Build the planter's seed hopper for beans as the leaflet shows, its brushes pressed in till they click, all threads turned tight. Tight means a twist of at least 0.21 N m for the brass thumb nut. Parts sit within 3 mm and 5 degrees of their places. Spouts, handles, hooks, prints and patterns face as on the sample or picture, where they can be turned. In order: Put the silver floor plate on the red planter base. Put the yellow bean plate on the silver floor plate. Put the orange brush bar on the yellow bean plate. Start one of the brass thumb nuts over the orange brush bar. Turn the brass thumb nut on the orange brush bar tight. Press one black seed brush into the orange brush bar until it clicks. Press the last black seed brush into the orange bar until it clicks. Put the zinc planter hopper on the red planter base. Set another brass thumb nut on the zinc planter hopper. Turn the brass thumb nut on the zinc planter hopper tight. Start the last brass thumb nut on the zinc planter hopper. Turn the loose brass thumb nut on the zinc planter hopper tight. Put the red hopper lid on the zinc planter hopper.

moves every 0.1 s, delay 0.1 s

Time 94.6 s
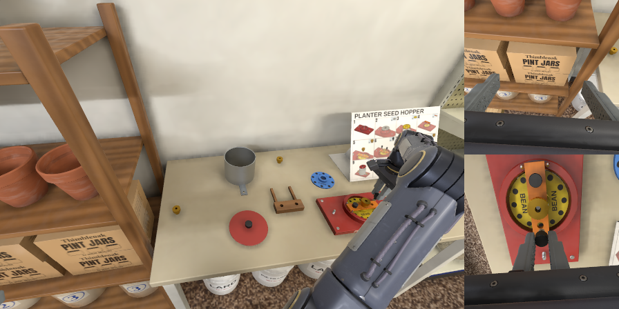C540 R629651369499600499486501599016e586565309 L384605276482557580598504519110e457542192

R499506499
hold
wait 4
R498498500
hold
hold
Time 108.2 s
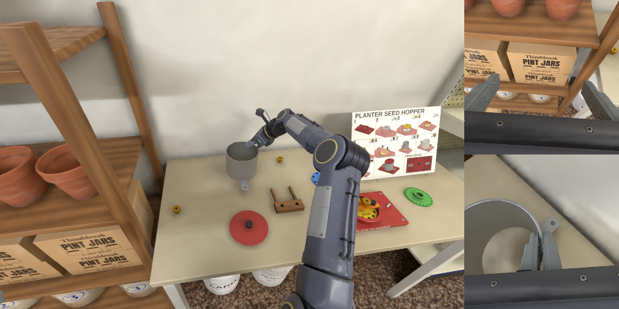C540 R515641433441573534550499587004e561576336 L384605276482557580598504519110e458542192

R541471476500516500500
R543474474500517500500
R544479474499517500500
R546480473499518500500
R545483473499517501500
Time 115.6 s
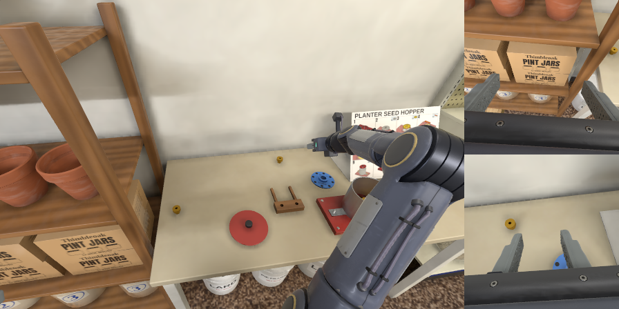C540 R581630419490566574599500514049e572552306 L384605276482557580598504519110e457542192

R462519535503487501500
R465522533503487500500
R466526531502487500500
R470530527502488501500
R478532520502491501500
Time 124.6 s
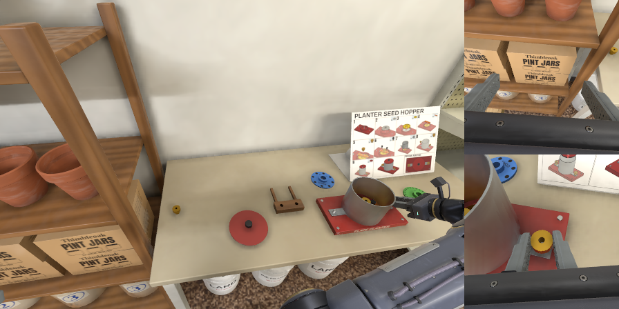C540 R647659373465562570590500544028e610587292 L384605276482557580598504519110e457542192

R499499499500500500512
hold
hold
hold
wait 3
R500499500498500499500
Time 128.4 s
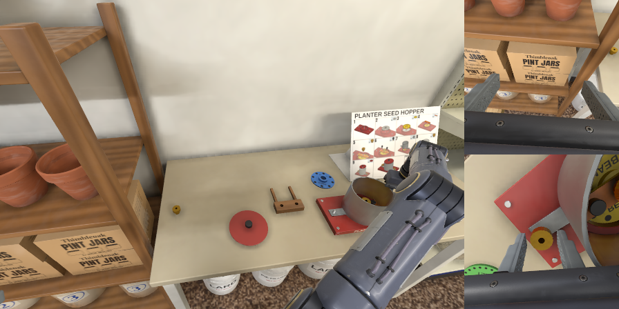C540 R648660372500600500404500530040e597584315 L384605276482557580598504519110e457542192

R500499499500449500500
R499499500500450500500
R499499500500448500500
R499499499500449500500
R499499499500451500500
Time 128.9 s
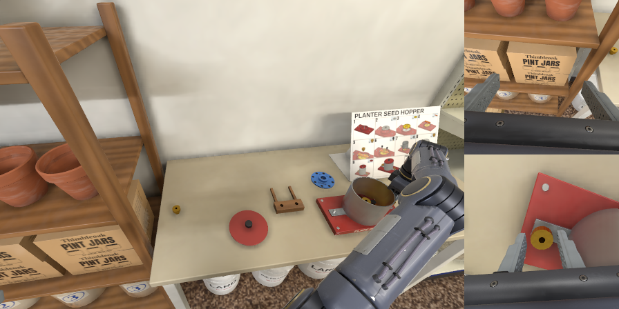C540 R648660372500600500415500447040e600585312 L384605276482557580598504519110e457542192

R499499499500456500500
R500499499500463500500
R499499499501479500500
R499499499501493500500
R499499499500499500500
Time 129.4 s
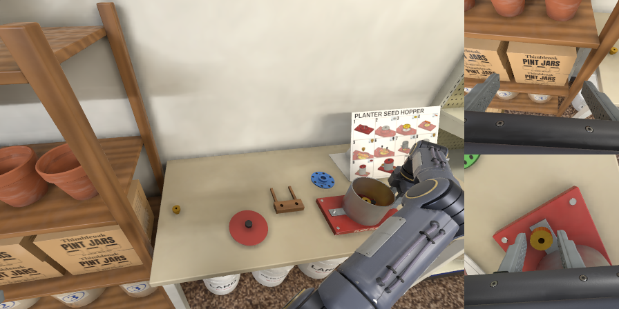C540 R648660372500600500471500404040e601586311 L384605276482557580598504519110e457542192

R500499500500500500460
hold
hold
R499499499
hold
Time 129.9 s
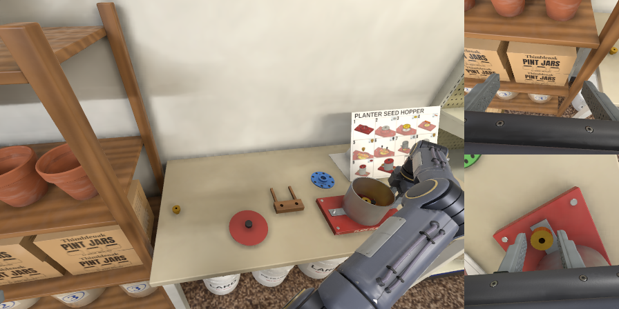C540 R648660372500600500472500404037e601586311 L384605276482557580598504519110e457542192

hold
hold
hold
R499499499500516500500
R499499499500533500500
R499499499500543500500
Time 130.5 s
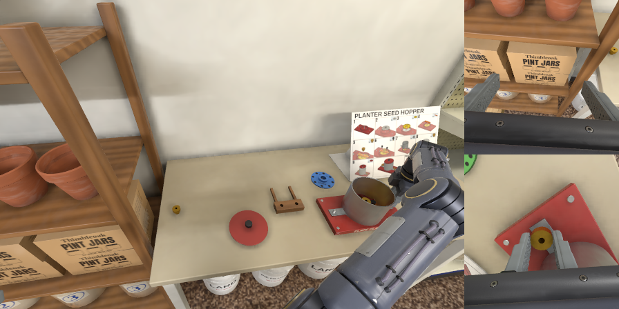C540 R648660372500600500456500410028e601586311 L384605276482557580598504519110e457542192

R499499499500549500500e500500502
R499499499500552500500
R499499499500554500500
R499499499500553500500
R500499499500552500500
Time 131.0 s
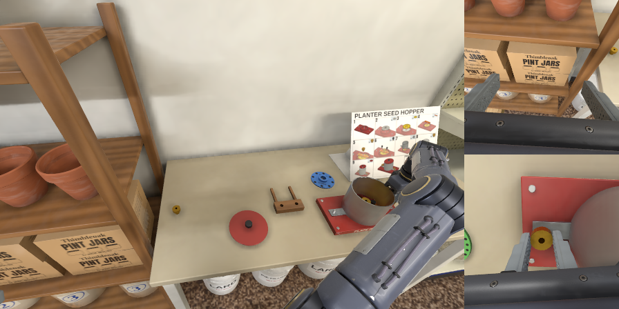C540 R648660372500600500404500473028e599585312 L384605276482557580598504519110e457542192

R500499499500553500500
R500499499500553500500
R500499499500554500500
R500499499500554500500
R500499499500553500500
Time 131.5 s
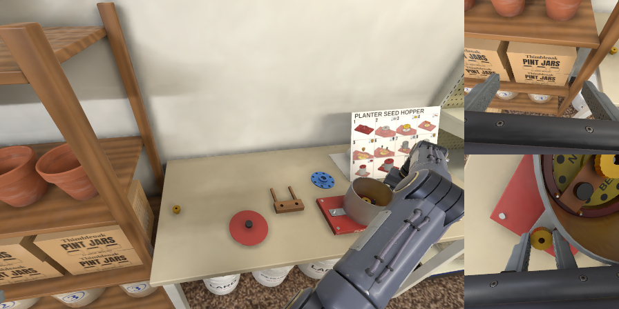C540 R648660372500600500432500573028e597584315 L384605276482557580598504519110e457542192

R500498499500552500500
R500498499500553500500
R500498499500553500500e498500502
R500498499500552500500
R500498499500553500500
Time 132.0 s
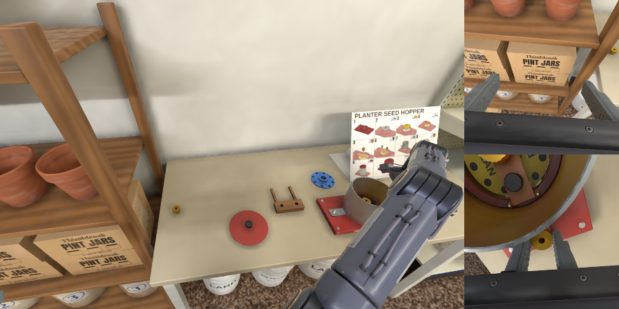C540 R648660372499600500524500597028e595583317 L384605276482557580598504519110e457542192

R500498499500554499500
R500498499499554499500
R500498499499553500500
R500498499500553500500
R500498499500552500500
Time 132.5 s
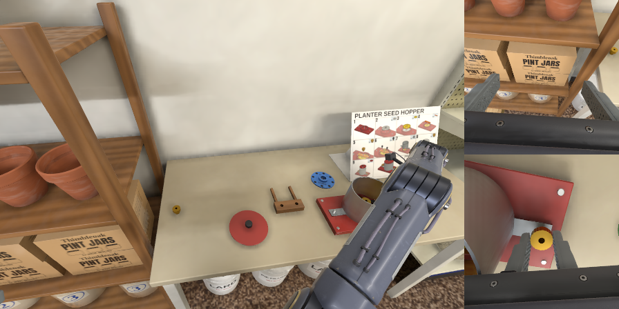C540 R648661372500600500591500541028e593583320 L384605276482557580598504519110e457542192

R500498499500552500500
R499498499500547500500
R499498499500539499500
R499498499500522499500
R500498499500508500500
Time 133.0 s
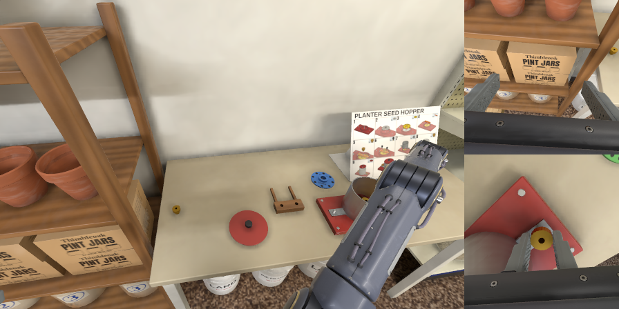C540 R648661372500600500588500452028e590583322 L384605276482557580598504519110e457542192

hold
hold
R500498499500499500511
hold
hold
hold
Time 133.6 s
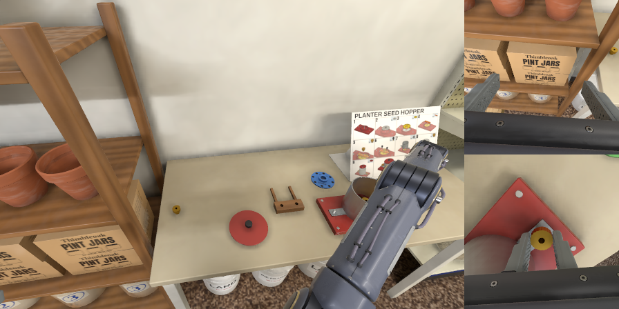C540 R648661372499600500586500450028e590583322 L384605276482557580598504519110e457542192

R499498499
hold
R499499499500498500500
R499499499500485500500
R499499499500469500500e504499495
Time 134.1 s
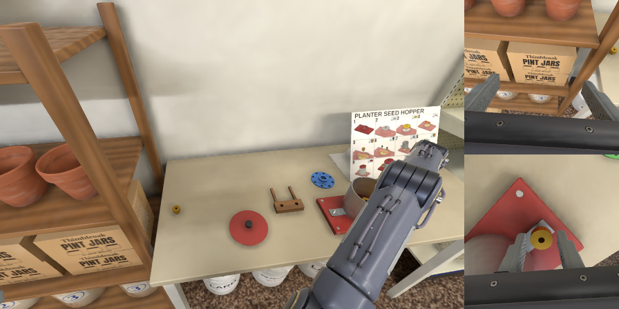C540 R648660372500600500587500451039e590583322 L384605276482557580598504519110e457542192

R499499499500457500500
R500499499500450500500
R499499499501447500500
R499499499501448500500
R499499499500446500500
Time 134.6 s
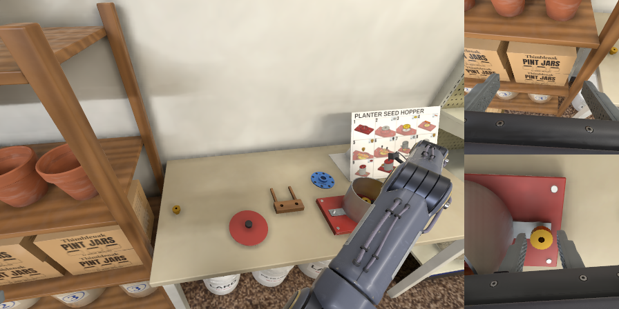C540 R648660372500600500596500527039e592583320 L384605276482557580598504519110e457542192

R499499500500447500500
R500499499500446500500
R500499499500447500500
R499499499500447500500
R499499499500448500500e506502494
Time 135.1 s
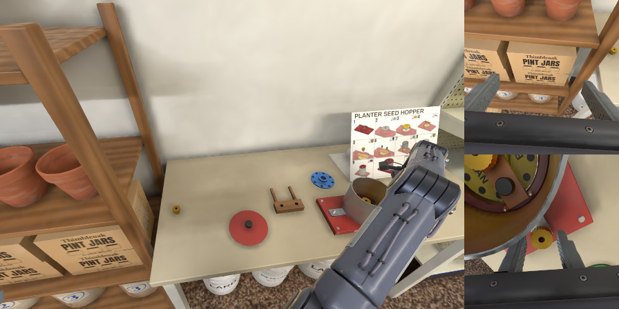C540 R648660372500600500520500598039e594583318 L384605276482557580598504519110e457542192

R499499499500446500500
R500499499500448500500
R499499499500448500500
R499499500500447500500
R499499500500446500500
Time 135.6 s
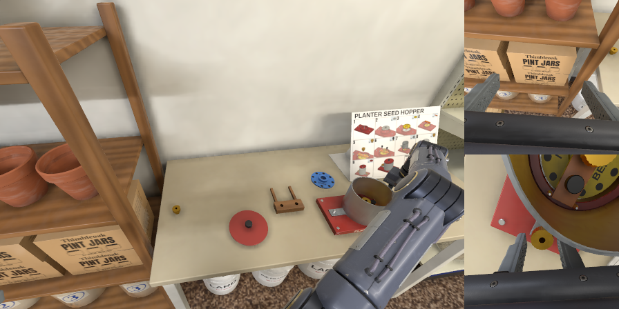C540 R648660372500600500429500570039e597583315 L384605276482557580598504519110e457542192

R500499499500446500500
R499498499500446500500
R499498499500447500500
R499499499500448500500
R500500499500447500500
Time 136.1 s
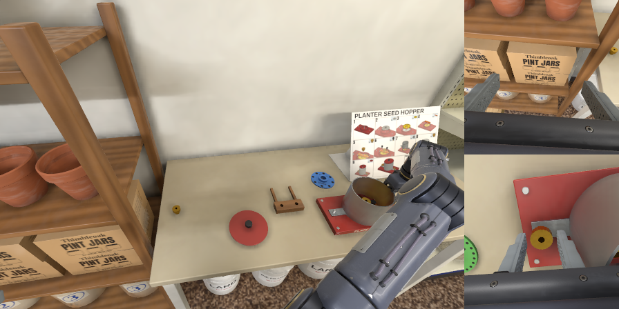C540 R648660372500600500402500478039e598584313 L384605276482557580598504519110e457542192

R500499500500447500500e506505494
R499499499500447500500
R499499499500454500500
R499499499500461500500
R499499499500478500500
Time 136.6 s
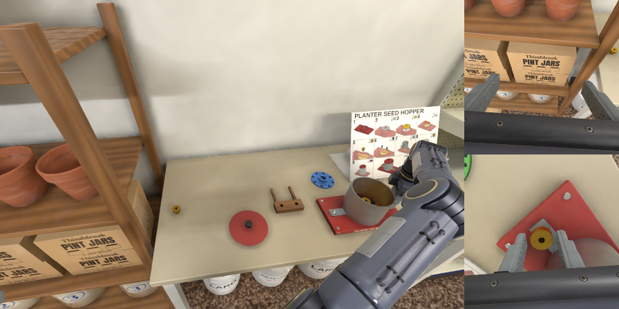C540 R648660372500600500459499409039e601586311 L384605276482557580598504519110e457542192

hold
hold
R500499500501500500460
hold
hold
